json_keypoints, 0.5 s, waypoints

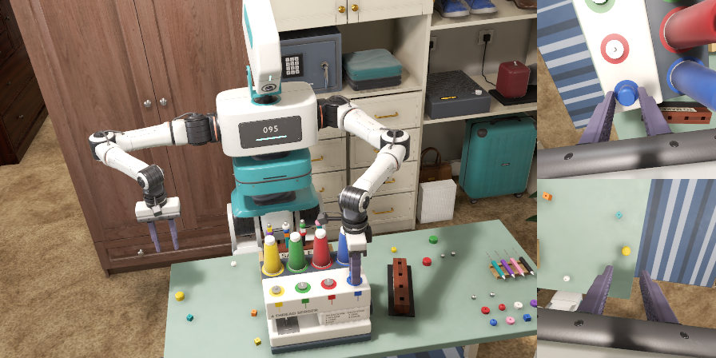R 342 -376 232, 0 0 -100, 0 -100 0, 45. L 580 169 226, 0 0 -100, -99 12 0, 38. Base. Camera 1663 -105 1270, -84 5 -54, 11 99 -9
{"right": {"points": [341.7, -375.2, 351.5, 342.3, -343.2, 231.4, 342.0, -408.3, 231.7]}, "left": {"points": [579.7, 168.7, 346.3, 551.1, 172.2, 226.2, 608.9, 165.5, 226.3]}, "base": [0.0, 0.0, 0.000]}

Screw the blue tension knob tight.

{"right": {"points": [341.5, -375.3, 352.0, 342.3, -343.1, 231.9, 342.1, -408.2, 232.1]}, "left": {"points": [579.4, 168.7, 346.6, 570.2, 186.6, 226.6, 588.6, 150.9, 226.6]}}
